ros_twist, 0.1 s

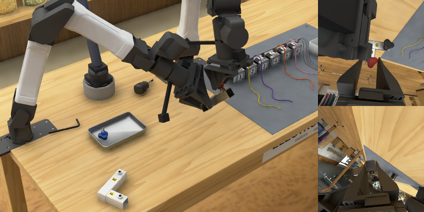R 354 134 97, 42 70 -58, -69 -17 -70, 25. L 348 182 153, 24 5 -97, -17 99 1, 40. Camera 1216 -700 986, -63 49 -60, 60 80 2

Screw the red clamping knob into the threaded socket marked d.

right_twist: {linear: {x: 0.000, y: 0.000, z: 0.000}, angular: {x: 0.00, y: 0.00, z: 0.00}}
right_gripper: {position: 0.015}
left_twist: {linear: {x: 0.002, y: 0.000, z: -0.003}, angular: {x: -1.29, y: -0.23, z: 1.42}}
left_gripper: {position: 0.044}
